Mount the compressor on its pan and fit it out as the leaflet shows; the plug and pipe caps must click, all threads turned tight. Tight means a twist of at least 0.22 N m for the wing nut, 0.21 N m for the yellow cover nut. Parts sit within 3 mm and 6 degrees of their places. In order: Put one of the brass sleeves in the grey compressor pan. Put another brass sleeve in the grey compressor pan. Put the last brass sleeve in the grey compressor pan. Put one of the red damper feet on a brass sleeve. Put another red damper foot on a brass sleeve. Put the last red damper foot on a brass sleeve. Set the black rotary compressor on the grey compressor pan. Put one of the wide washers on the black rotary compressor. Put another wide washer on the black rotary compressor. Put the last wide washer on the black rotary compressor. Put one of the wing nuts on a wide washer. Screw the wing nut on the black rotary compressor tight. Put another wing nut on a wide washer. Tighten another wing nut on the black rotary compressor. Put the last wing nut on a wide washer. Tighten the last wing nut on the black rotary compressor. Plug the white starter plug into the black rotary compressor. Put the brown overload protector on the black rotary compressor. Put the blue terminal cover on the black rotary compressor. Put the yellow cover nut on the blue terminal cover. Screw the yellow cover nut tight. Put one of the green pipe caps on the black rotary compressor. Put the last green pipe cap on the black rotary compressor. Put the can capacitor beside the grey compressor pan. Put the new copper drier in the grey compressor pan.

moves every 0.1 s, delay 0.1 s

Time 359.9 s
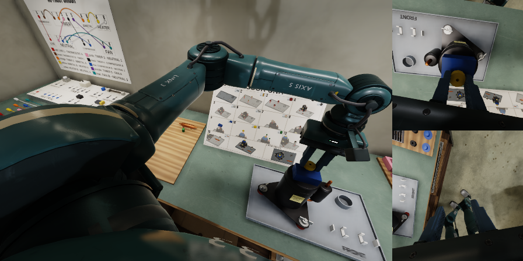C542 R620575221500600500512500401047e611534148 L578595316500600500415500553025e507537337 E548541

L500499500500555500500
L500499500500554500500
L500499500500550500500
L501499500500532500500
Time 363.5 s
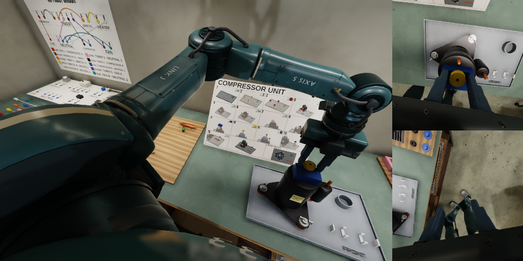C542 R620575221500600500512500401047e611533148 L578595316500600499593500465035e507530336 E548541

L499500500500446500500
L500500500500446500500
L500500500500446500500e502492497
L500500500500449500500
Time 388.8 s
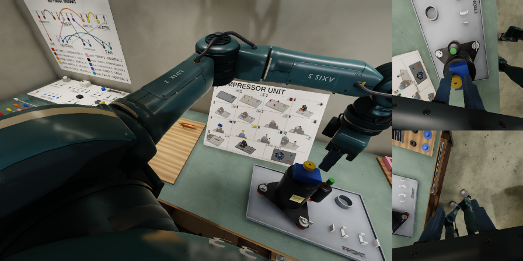C542 R620575221500600500512500401047e611534148 L578588313501600500431501428027e504531338 E548541

L447503519499489501500
L447503519500489501500
L447504519500488501500
L447504520500488501500
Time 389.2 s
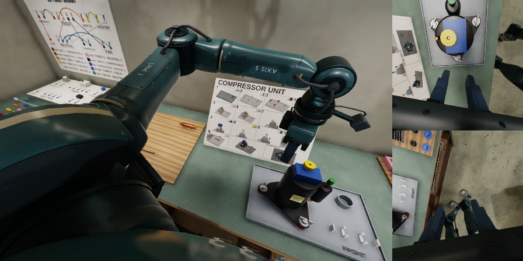C542 R620575221500600500512500401047e611533148 L559588320501600500442501418030e488530344 E548541

L448503520500488500500
L448504519500489500500e443504503
L447505519499489501500e443504498
L448505519499488501500
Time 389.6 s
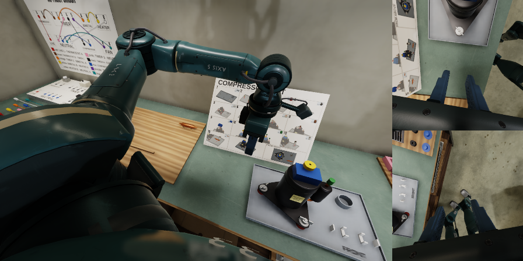C542 R620575221500600500512500401047e611534148 L534590328501600500459501409030e458533347 E548541

L448506520500488501500
L448507520500489501500
L448507519500489501500
L449508519500488500500
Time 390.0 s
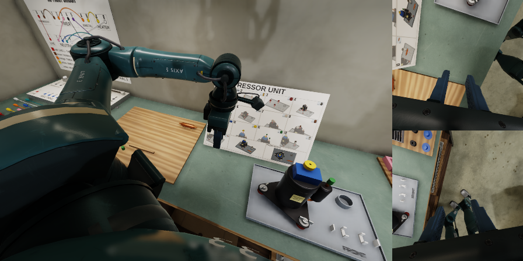C542 R620575221500600500512500401047e611533148 L514592335501600499473500404030e440537343 E548541

L449508519500488500500
L448509519500489501500
L449510519500489501500
L449511519500489501500
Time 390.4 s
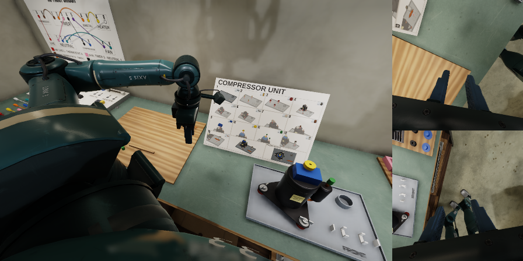C542 R620575221500600500512500401047e611533148 L490596344501600499491499400030e414544327 E548541

L449511519500488500500
L449512519501488500500e472512464
L449513518501489501500e476510466
L449513519500489501500e481510469
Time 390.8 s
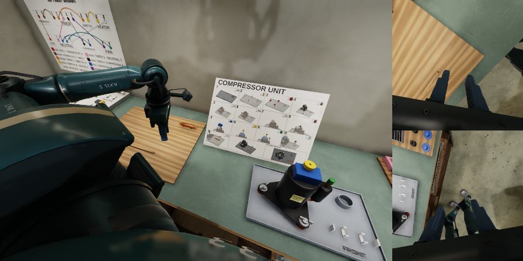C542 R620575221500600500512500401047e611533148 L468602351501600500508500400030e402549312 E548541

L449513519500489500500
L450513519500489500500
L450513518500488501500
L449513519500488501500e493503484
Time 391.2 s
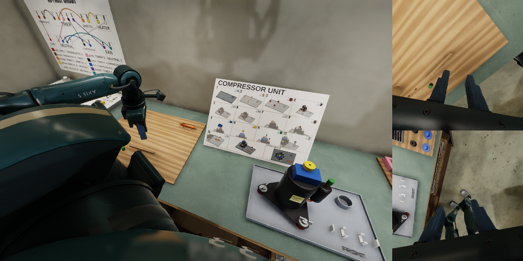C542 R620575221500600500512500401047e611534148 L449607358501600500522499403030e397551304 E548541

L449513519501489500500e495505487
L453515517501490500500e497505491
L460518515500490500500
L472524511500493500500
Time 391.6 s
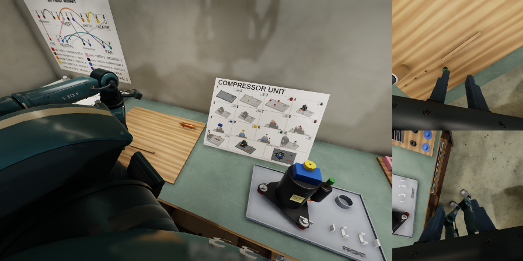C542 R620575221500600500512500401047e611533148 L426614365501600500540499408030e395552298 E548541

L484530506
L493530503e502504504
L498525501e502506503
L500516501
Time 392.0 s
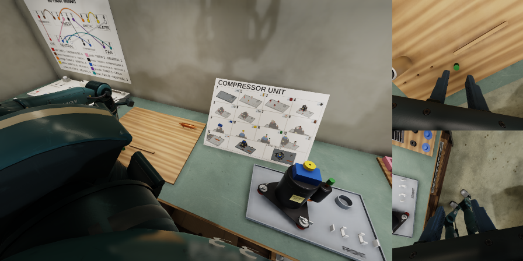C542 R620575221500600500512500401047e611533148 L419624368501600499544499410030e395553299 E548541

hold
L500501500
hold
hold
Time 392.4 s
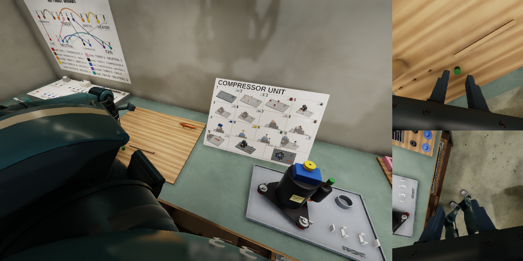C542 R620575221500600500512500401047e611533148 L419628368501600500544499410030e396554300 E548541

L500507500500499500500
L500515500
L501519500
L501518500
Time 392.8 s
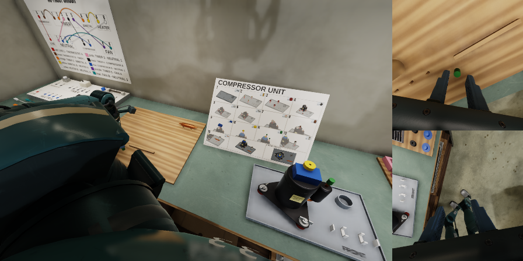C542 R620575221500600500512500401047e611533148 L419632368501600500544499410030e396554300 E548541

L500515500
L500511500e502505503
hold
hold
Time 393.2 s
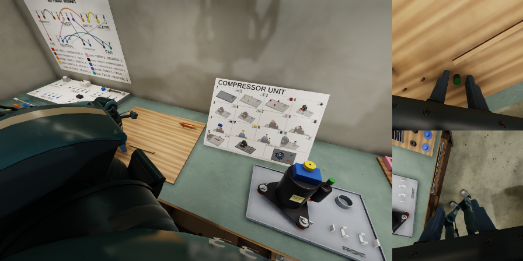C542 R620575221500600500512500401047e611533148 L420638368501600500544499410030e397555302 E548541

hold
L500500499500500500470
hold
hold
hold
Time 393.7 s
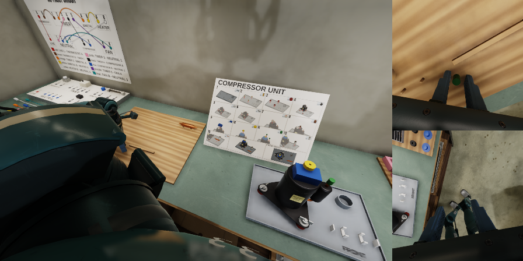C542 R620575221500600500512500401047e611533148 L420638368501600500544499410017e397555302 E548541

hold
hold
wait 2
L502492500
L507485498
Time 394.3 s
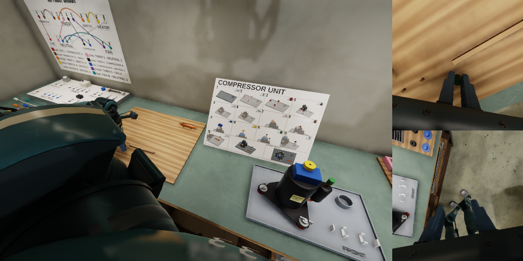C542 R620575221500600500512500401047e611533148 L420638368501600500544499410012e397555302 E548541

L518482495500498500500
L529483491500495501500
L539482489500494501500e501498503
L545480487500494500500e503501506
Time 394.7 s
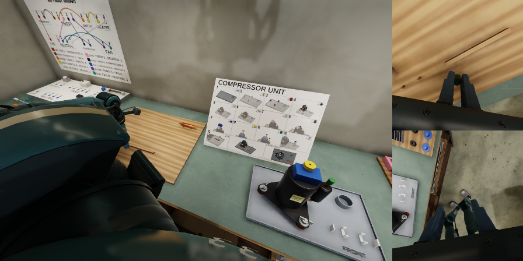C542 R620575221500600500512500401047e611533148 L428630365500600500548500412012e397553302 E548541

L547479486500494499500e504498509
L547479485499493499500e506497513
L547479485499493500500e508497517
L548478486500494500500e511496521
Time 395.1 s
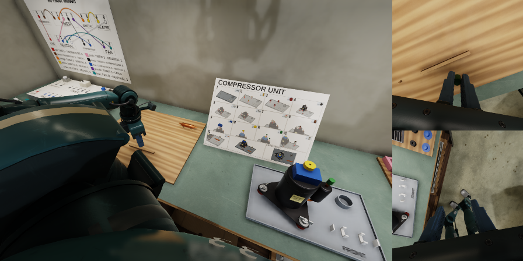C542 R620575221500600500512500401047e611534148 L448621360501600500556500417012e399553307 E548541

L547479486500494500500e513496523
L548479486500493499500
L548480486499493499500
L548480486499493500500
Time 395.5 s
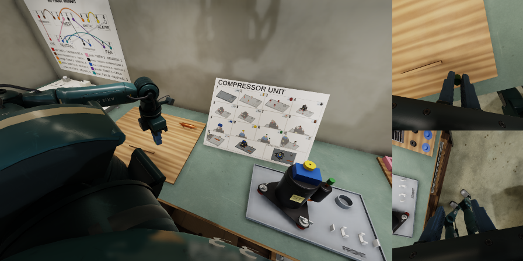C542 R620575221500600500512500401047e611533148 L469612354501600500564500423012e406550318 E548541

L548481485500493500500
L548482485500493500500
L548483485500494500500
L549484486500494499500
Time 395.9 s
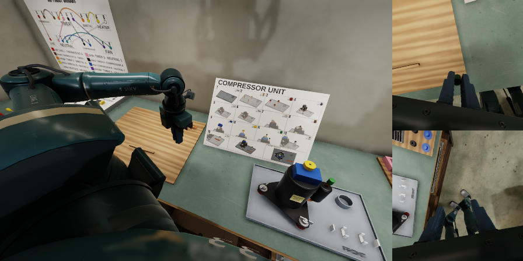C542 R620575221500600500512500401047e611533148 L489604348500600500571500430012e419543332 E548541

L550486485500493499500e543480527
L550486485499493499500
L550486485500493500500
L550488485500493500500
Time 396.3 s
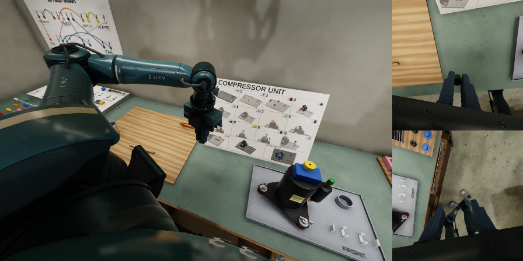C542 R620575221500600500512500401047e611533148 L510598343500600500578500437012e439535343 E548541

L550489485500493499500
L551490485500493499500e553482508
L551490485500493500500
L551491485500494500500
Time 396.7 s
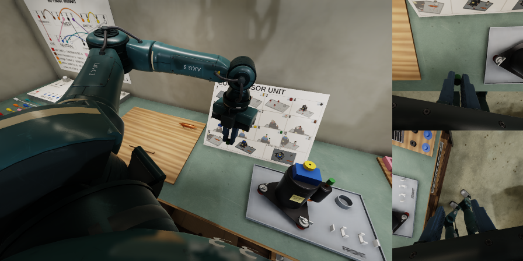C542 R620575221500600500512500401047e611533148 L532593337500600500584500445012e461528347 E548541

L551492484499494499500
L551493485500493499500
L551492485500493499500
L551493485500493500500
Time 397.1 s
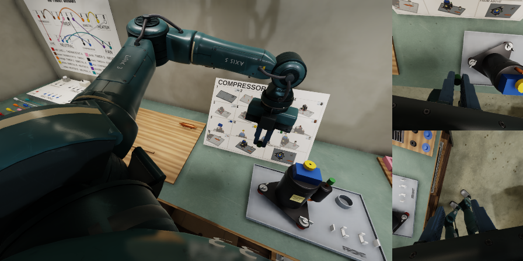C542 R620575221500600500512500401047e611533148 L551590331500600500588500453012e478526346 E548541

L550492485500493500500
L548493486500494499500
L542496487500494499500
L533500490500495499500
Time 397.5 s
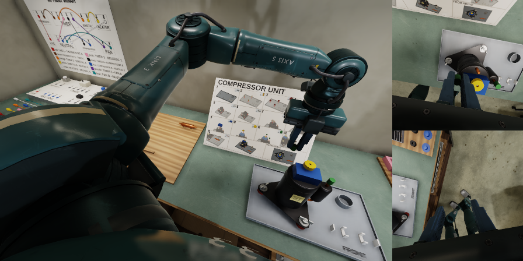C542 R620575221500600500512500401047e611533148 L572587325500600499592500462012e499525339 E548541

L519508495
L507514499
L501511500
hold
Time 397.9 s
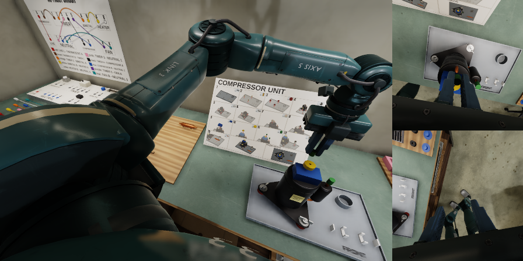C542 R620575221500600500512500401047e611533148 L581589323500600499594500466012e508527335 E548541

L500500500
hold
L499501500
L498505499
L498509498
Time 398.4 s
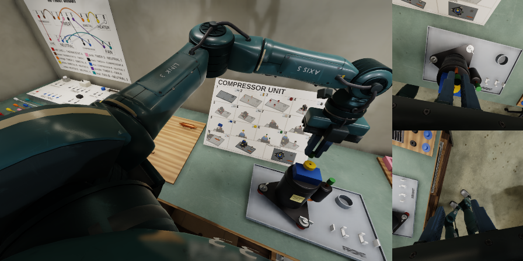C542 R620575221500600500512500401047e611533148 L581591323501600499594499466012e508528335 E548541

L499510499e501501500
L500509500
L500507500
L500506500
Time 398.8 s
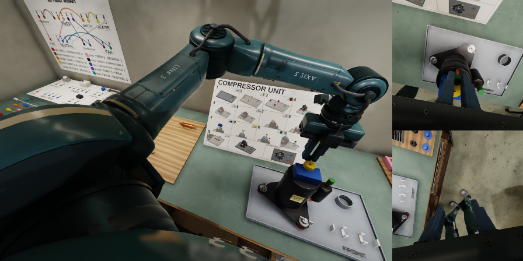C542 R620575221500600500512500401047e611533148 L581594322500600499594499466012e508528335 E548541

L500504500
L500504500
hold
L500501500
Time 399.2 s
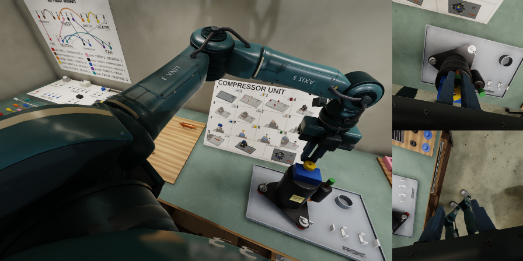C542 R620575221500600500512500401047e611533148 L581597322500600499594499466012e508529335 E548541

hold
hold
L500503500
L500505500
L500507500
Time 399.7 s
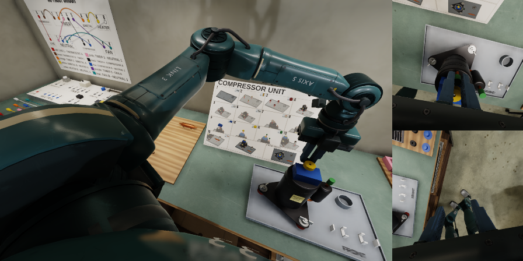C542 R620575221500600500512500401047e611533148 L581598322500600500594499466012e508530335 E548541

L500507500
L500509500
L500511500
hold
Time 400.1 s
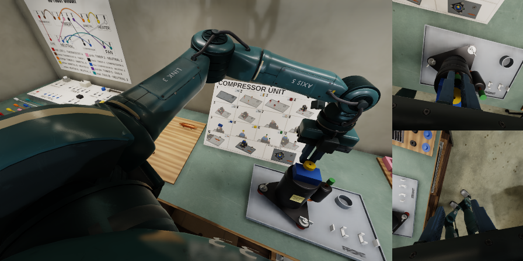C542 R620575221500600500512500401047e611533148 L581598323501600500594499466012e509531336 E548541

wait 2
L500507500
L499503500
L500500500
L500497500
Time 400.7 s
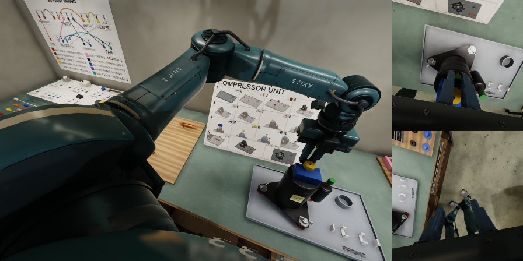C542 R620575221500600500512500401047e611533148 L581598322501600500594499466012e508530335 E548541

hold
L500496500
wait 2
L500496500500500500510
L500496500500500500508
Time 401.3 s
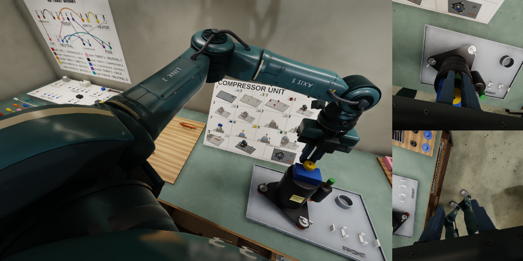C542 R620575221500600500512500401047e611533148 L581598322501600500594499466017e508530335 E548541

hold
L499502500
L499499500
L499493500
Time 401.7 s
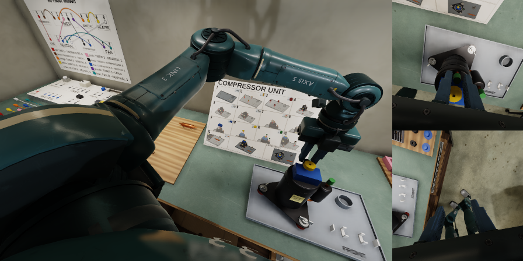C542 R620575221500600500512500401047e611533148 L581597322500600500594499466020e508530335 E548541

L500486500
L500482500
L500481500
L500484500
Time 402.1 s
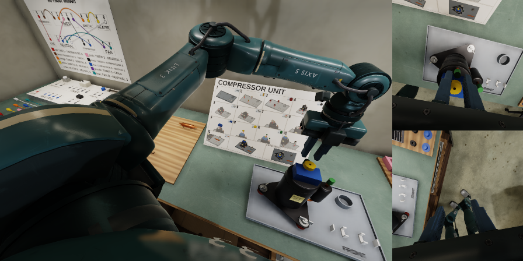C542 R620575221500600500512500401047e611533148 L581591322501600500594499466020e508528335 E548541

L501490500
L500495500
hold
hold
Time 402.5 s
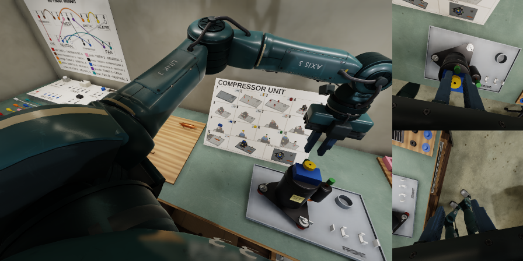C542 R620575221500600500512500401047e611533148 L581587322500600499594499466020e507525335 E548541

L500501500
hold
hold
L500501500
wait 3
B500500495
B500500482
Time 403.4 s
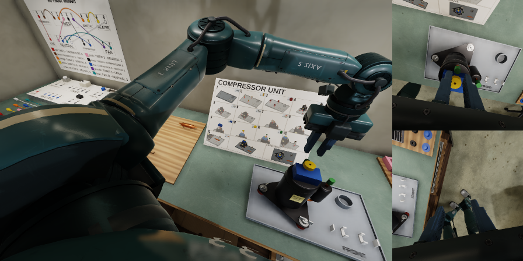C542 R620575221500600500512500401047e611533148 L581588322500600499594499466020e507526335 E548541

B500500464
B499499448
B499499438
B499499436
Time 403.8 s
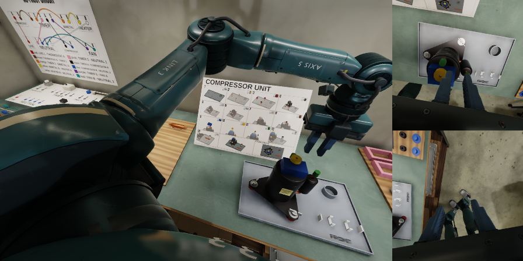C542 R620575221500600500512500401047e609533145 L581588322500600499594499466020e510526334 E548541

B500499440
B500499451
B500499467
B500500485
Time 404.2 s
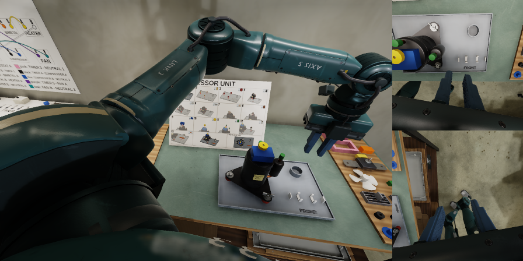C542 R620575221500600500512500401047e610533147 L580588322500600500594500466020e508526335 E548541

hold
hold
hold
hold
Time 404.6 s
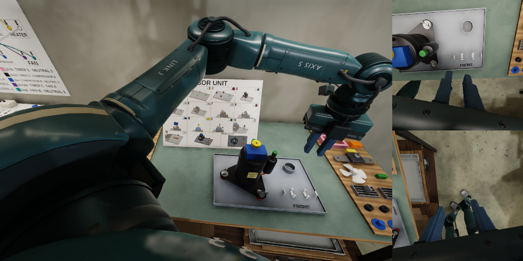C542 R620575221500600500512500401047e611533147 L581588322500600499594499466020e507525335 E548541

hold
hold
hold
L499491500
L496482501
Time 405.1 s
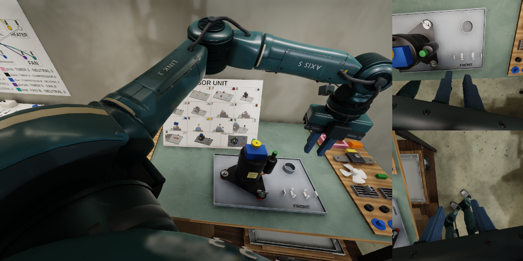C542 R620575221500600500512500401047e611533148 L581588322500600499594499466020e507526335 E548541

L483483503500502500500
L469491506500505500531
L456497508500507500500
L448500510500507500500
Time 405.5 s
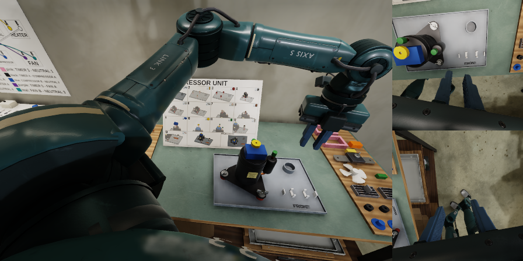C542 R620575221500600500512500401047e611533148 L571582324501600500592499461027e496522340 E548541

L444501510500507501500
L443502510500508501500
L443502510500508501500
L444502511500508501500
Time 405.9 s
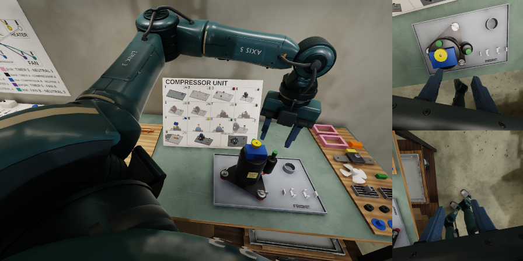C542 R620575221500600500512500401047e611533148 L548582327501600500587499451051e473524346 E548541

L444502511500508501500
L443502511500508501500e440511497
L443502511500508501500e440512492
L443502511500508501500
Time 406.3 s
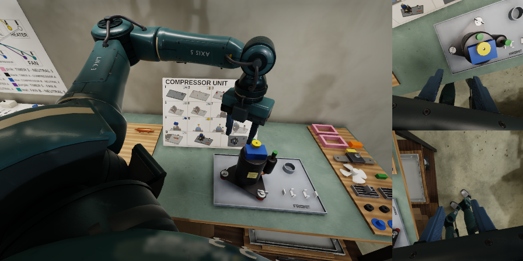C542 R620575221500600500512500401047e611533148 L524583331501600500581499442051e448529344 E548541

L444502510500508501500
L444503510500507501500
L444504511500507501500
L444504511500508501500
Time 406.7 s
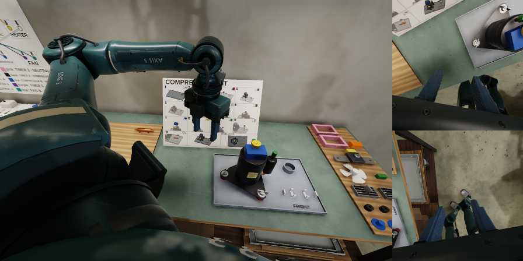C542 R620575221500600500512500401047e611533148 L501584335501600500574499433051e424539335 E548541

L443504511500508501500
L443505511500508501500e458533458
L444507511500508501500e462529455
L444508511500508501500e467518453
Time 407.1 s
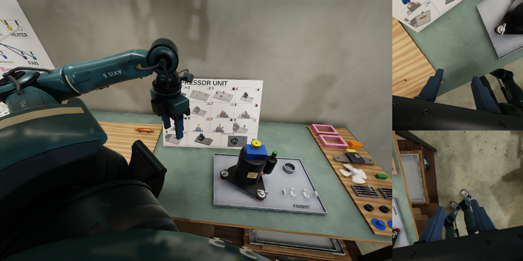C542 R620575221500600500512500401047e611534148 L478586339501600500566499425051e406552317 E548541

L443508511500508501500e470503451
L444507511500508501500e472492451
L444508510500508501500e478484454
L444509511500507501500e483484458
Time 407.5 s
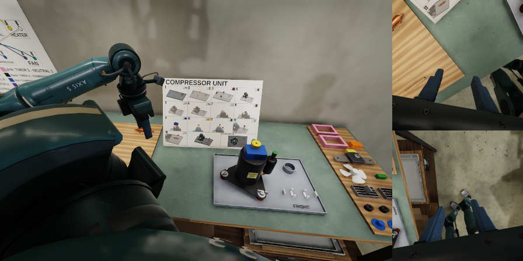C542 R620575221500600500512500401047e611533148 L457589342501600500558499418051e397552302 E548541

L445509511500507500500e489492464
L445510511500508500500e492500468
L445511511501508500500e495503473
L445512510500508501500e496502478
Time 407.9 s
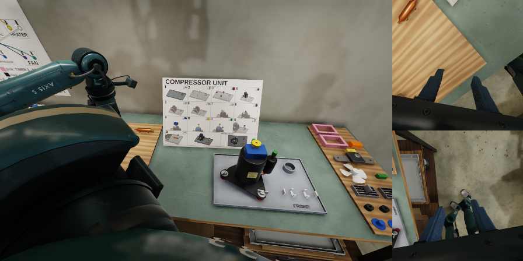C542 R620575221500600500512500401047e611533148 L430594347501600500547499412051e391549283 E548541

L445512510500508501500e498500486
L445512510500508501500e499502490
L445512510500508500500
L446512510500508500500
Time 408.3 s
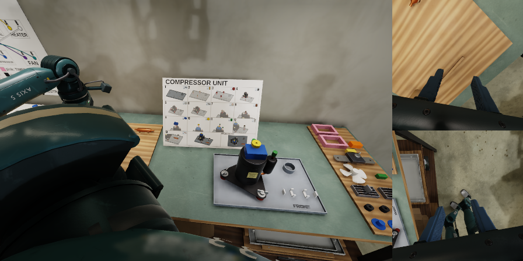C542 R620575221500600500512500401047e611533148 L407599351501600500537499407051e390550278 E548541

L446513510501508501500
L446512511501508501500e501503507
L446512511500508501500e502504513
L446513511500507500500e503503518
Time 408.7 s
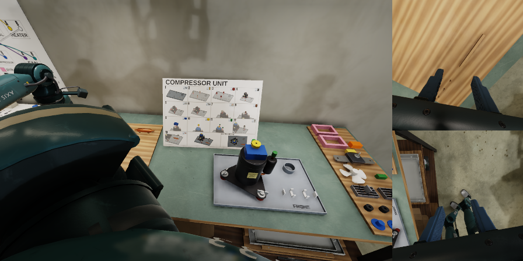C542 R620575221500600500512500401047e611534148 L384604354501600500527500404051e390550281 E548541

L446513511500507500500e504501524
L448512511500508500500e507502527
L456512510501507501500
L466512509501505501500
